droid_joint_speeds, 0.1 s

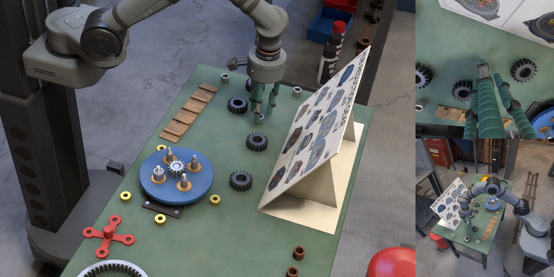R joints 26 -43 42 88 -16 58 -58, 602 56 41, 0 0 -100, 86 -51 0, 38. Torso joints 753. Base. Camera 854 -1175 1135, -22 68 -70, 94 34 3

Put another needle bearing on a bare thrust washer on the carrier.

[0.01, -0.01, 0.13, 0.02, 0.05, -0.18, 0.06, 0.71, 0.000, 0.000, 0.000, 0.00]
